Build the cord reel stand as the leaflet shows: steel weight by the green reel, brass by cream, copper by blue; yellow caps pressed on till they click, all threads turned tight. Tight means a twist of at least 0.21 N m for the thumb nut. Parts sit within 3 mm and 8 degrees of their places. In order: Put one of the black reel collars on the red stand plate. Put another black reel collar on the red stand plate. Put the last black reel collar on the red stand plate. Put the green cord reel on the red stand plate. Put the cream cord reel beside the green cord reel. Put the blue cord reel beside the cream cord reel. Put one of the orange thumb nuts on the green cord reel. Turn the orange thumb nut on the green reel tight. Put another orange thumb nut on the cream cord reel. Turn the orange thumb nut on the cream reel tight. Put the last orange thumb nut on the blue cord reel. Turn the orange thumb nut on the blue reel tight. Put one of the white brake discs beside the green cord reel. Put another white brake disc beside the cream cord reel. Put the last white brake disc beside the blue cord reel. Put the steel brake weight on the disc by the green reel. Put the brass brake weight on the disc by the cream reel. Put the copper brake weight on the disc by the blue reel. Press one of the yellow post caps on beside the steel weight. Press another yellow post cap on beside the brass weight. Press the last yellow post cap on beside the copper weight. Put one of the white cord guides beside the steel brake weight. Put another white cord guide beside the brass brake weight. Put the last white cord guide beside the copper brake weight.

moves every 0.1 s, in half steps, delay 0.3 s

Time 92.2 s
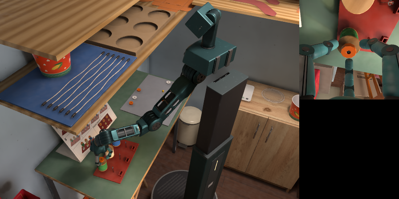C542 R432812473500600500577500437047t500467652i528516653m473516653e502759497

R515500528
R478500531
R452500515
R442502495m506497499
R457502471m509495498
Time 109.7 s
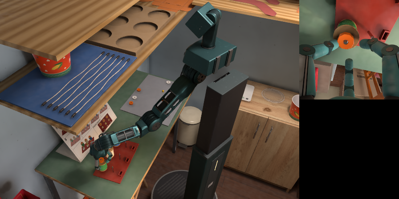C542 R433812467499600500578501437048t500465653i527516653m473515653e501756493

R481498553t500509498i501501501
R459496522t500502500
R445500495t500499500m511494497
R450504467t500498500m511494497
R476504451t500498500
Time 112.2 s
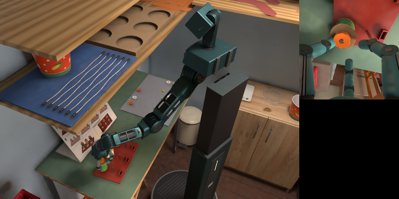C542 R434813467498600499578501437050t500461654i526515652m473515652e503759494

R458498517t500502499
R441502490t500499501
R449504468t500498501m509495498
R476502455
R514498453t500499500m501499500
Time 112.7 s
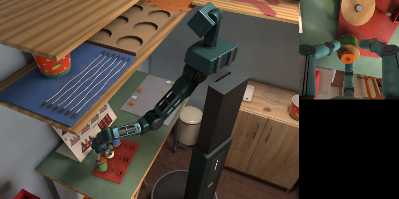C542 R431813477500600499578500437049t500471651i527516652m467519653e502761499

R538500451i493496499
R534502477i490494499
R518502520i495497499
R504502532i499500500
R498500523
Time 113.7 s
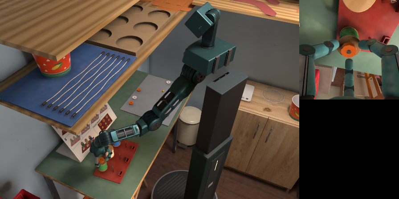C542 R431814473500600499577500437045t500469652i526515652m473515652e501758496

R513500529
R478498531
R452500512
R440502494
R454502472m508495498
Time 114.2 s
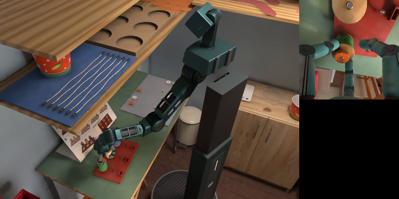C542 R435813477500600499578500437048t500469652i527516652m471517653e506764499

R481500454m503498499
R513496451
R540498448i495497500m499500500
R552500466i491495499
R552502500
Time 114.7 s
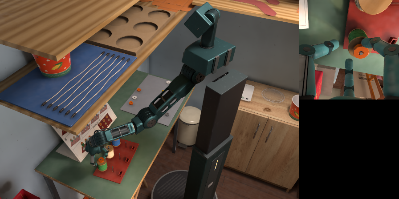C542 R426813474501600501577500437050t500469652i533519653m474515652e496752495

R534502535i499499500
R524504562t500507499
R509504570t500510498
R481498548t500508498
R455498514t500501500
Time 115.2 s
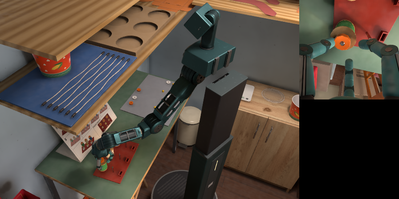C542 R434813470499600500578501438050t500462654i526515653m473516652e505761496

R441502490m507496499
R449504468t500498501m510494499
R478502455m505497499
R515498452t500499500m501500500
R540498448
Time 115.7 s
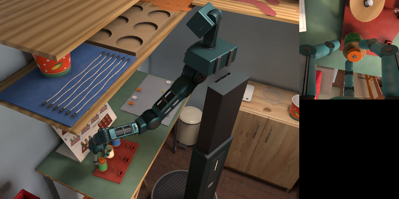C542 R427813476500600500578500437046t500470653i526515653m471517653e500757498

R551500463i491495498
R550504499i496497499
R536504536i499500500
R526506563t500507498
R507506572t500509498
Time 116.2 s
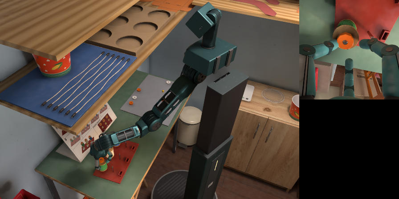C542 R433813467499600500578501437048t500465653i527515652m474515653e501756493

R482498549t500507498
R456496520t500501500
R441502492m510494497
R449504468t500498501m510494497
R478502455m505497499
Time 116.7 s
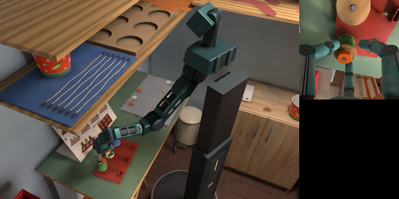C542 R434813478500600499578500437050t500470652i526515653m465520654e504763500

R515498452m501500500
R540498448m499501501
R553500464i491495498
R550504499
R534504535i499499500
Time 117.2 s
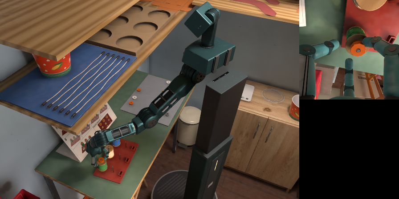C542 R428813471501600500578499437049t500469653i532519654m474515652e497752494

R524506562t500507498
R507506572t500509498i501501500
R482498549t500508498
R456498520t500502500
R446502496t500499500m511494497
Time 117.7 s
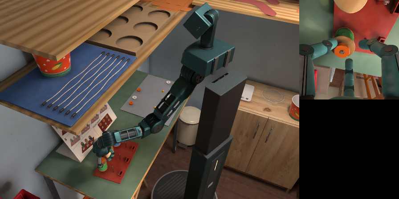C542 R435814474500600500578500437047t500467653i526515653m473516653e506763498

R474502478m510494497
R515502472m505497498
R528498481m501500500
Rm499501501
hold
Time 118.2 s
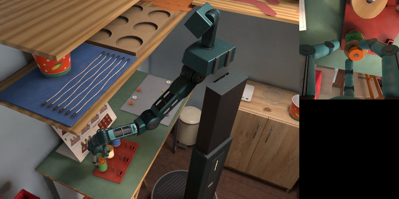C542 R428814475500600500577500437044t500469652i526515652m474515652e499757498

hold
hold
hold
R500498503
R500498503
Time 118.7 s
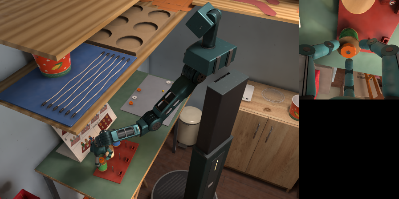C542 R431813473500600500577500437045t500469652i527515652m473515653e502758497

hold
R499500502
hold
hold
R500500500500464500500t500503500i497498500m505497499
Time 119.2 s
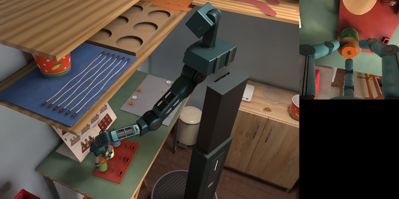C542 R431813474500600500577500437045t500469652i527515652m473515653e501758497

R500500500500428500500t500504500i496498500
R502500501500414500500i496498500m505497500
R500500500500414500500t500504500i496498500m499500500
R499500502499414502500t500504500i496498500
R499500502499420502500t500504500i496498500
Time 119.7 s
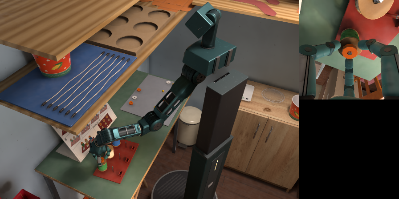C542 R431813474500600500594500466038t500472652i524514652m477513652e504762499

R499500502499450502500t500504500i496498500
R500500500500482500500t500504500i496498500
Rt500504500i501500500
R500500500500500500500t500504500
Rt500502499i494496498m505497499
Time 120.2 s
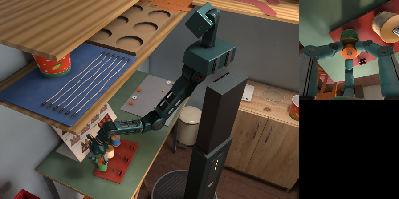C542 R431813474500600500596501527032t500478652i520511653m476514652e507767506

Rt500507497i487493495m511494496
Rt500507496i487492494m511494495
Rt500508496i488493494m509495496
Rt500510496i486492493m511493495
Rt500511494i484490491m514492493
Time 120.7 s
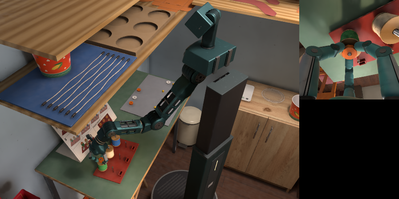C542 R431813474500600500596500527026t500481652i518510652m479512652e507767506

R503498500500522500500t500514493i481488489m517490491
R503498500500562500500t500515492i478487487m519488490
R504498498500590500500t500516492i478487486m520488489
R502498497500600500500i478486486m520487489
R500498497500604500500i478486486m520488489
R498498499500606500500i478486486m519488489
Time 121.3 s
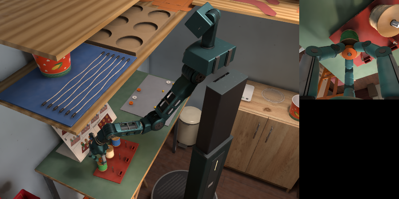C542 R431814474500600500600500499025t500482651i517510652m479512651e507767505

R503498500500600500500i476485485m517489490
R501498496502592501500i477486486m518488490
R496498495502580501500i479486487m519487489
R495498494502552501500i479487487m520487489
R494498495i479486487m520486489
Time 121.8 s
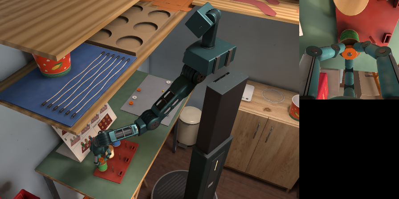C542 R431814474500600499562499421024t500482651i516509651m479512651e500756496

Ri479486487m520486489
Ri479486487m520486489
Rt500512494i484489491m516489492
Rt500504498i494496497m506496498
R494496495t500499500i501500500m499500500
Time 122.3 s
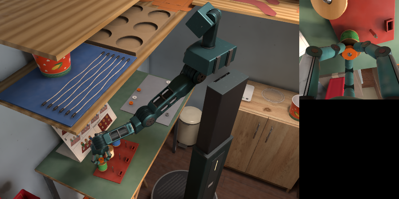C542 R432814474500600501538501407024t500482651i516510652m479512651e493745491

Rt500499500
Rt500499500i500500499m498501500
Rt500498500i500500499m498501500
Rt500497499i501500499m497502500
Rt500497499m499500500
R500496500
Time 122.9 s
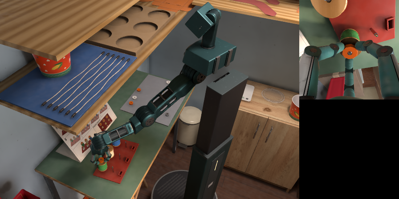C542 R431813474500600501536501407030t500480652i520512653m478513651e493745491

R502474504t500491501i508504500m495503501
R504452515t500489502i511506500m493504501
R510452544i509505500m495503501
R518464577i504502500m497502500
R523482598500498500500t500498500
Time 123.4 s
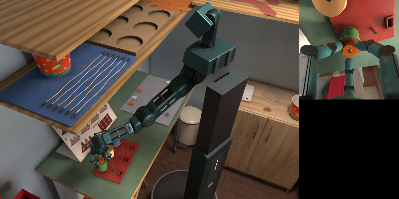C542 R431811474500600500536500407037t500475651i523513652m475514652e493746491

R526496605
R526508608501498498500
R524514606
R524516604501498498500
R525518602
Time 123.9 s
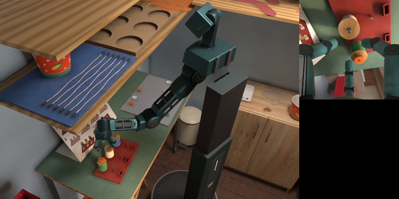C542 R435803490499600500536500407054t500465653i531518652m470518652e501761504

R527518603500498500500
R526518605500498500500
R524518604
R524518604503498500500
R524518601
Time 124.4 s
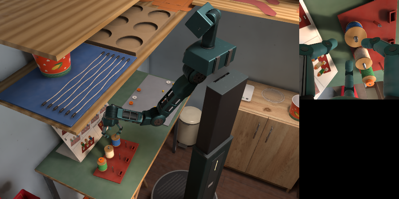C542 R441807518500600500538500407054t500465652i531518652m469518652e509772519

R524518601500498500500
R525518602500498500500
R524518604
R524518604502498501500
R525518602
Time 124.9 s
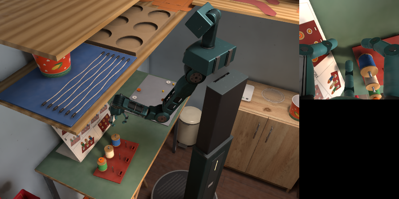C542 R449812549500600500540500408054t500465652i531518652m469518652e517778531

R525518602
R524518601502498501500
R524518604
R524518604
R524520601500498500500
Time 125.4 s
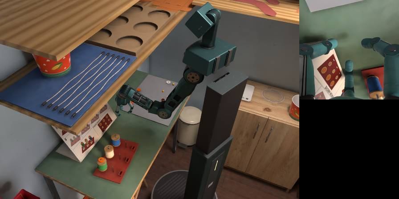C542 R455817576500600500541500409054t500465652i531518652m469518652e522779541

R523522595
R520520581
R516520563
R510516544
R507514525
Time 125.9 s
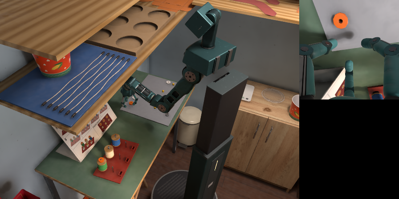C542 R462822604500600499543499410054t500465652i531518652m469518652e523777552

R503508510
hold
hold
hold
hold
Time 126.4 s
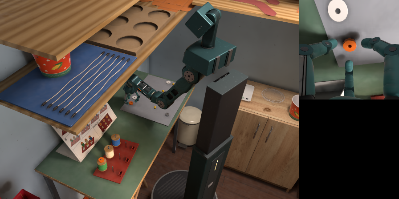C542 R464826614500600499543500410054t500465652i531518652m469518652e523775557

hold
R502498501
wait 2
R501500498500498500500
hold
R500506500t500505500i496498500m504498500
R501520498
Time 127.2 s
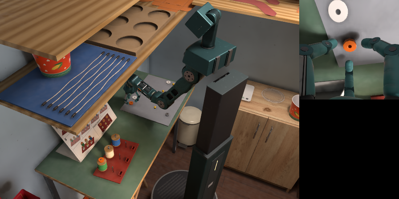C542 R465826614500600500543500410054t500465652i531518652m469518652e523776557

R502528497t500505500
R501526498t500505500i497498500m504498500
R500518500t500505500i497498500m504498500
R500510500t500505500i497498500
Rt500505500i497498500m504498500
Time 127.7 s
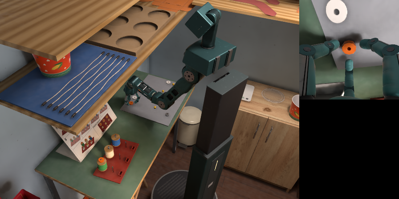C542 R465830614500600500543500410046t500470652i528516652m473516652e524776556

Rt500505500i497498500m504498500
Rt500505500i497498500
Rt500505500i497498500m504498500
Rt500505500i497498500m504498500
Rt500501500i497498500m499500500
